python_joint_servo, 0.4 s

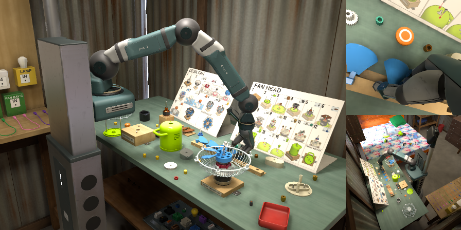R joints 44 62 82 36 -24, 434 -360 23, -57 20 -80, 75 -26 -60, 0, tips 56 36 119, 20 42 116, 5 40 64. Torso joints 713. Base. Camera -470 -1103 615, 58 74 -33, 79 -62 0
arm.servo_j([0.765, 1.084, 1.427, 0.632, -0.427])
arm.gripper.move(0.000)
arm.move_thumb(0.056, 0.036, 0.119)
arm.move_index(0.020, 0.042, 0.116)
arm.move_middle(0.005, 0.040, 0.064)
torso.move(0.713)
base.move(0.000, 0.000, 0.000)

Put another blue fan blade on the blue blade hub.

arm.servo_j([0.764, 1.090, 1.426, 0.627, -0.426])
arm.move_thumb(0.054, 0.036, 0.120)
arm.move_middle(0.006, 0.040, 0.064)
